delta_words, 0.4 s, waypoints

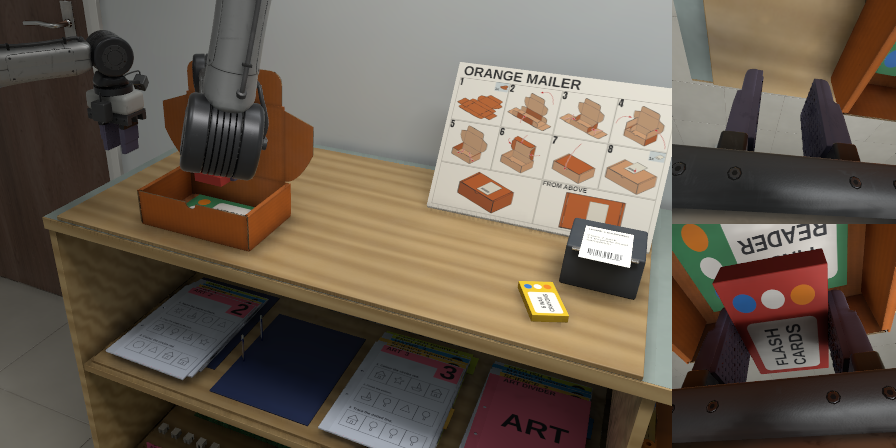R -199 478 1115, 1 100 0, 88 -1 -47, 58. L -406 465 1195, -1 100 0, 91 0 -41, 32. Base. Camera 1404, 1 47 88, 100 -2 0

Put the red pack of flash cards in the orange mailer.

R left 51 down 34 away 22 ccw 3 close 3 L right 0 B500500500
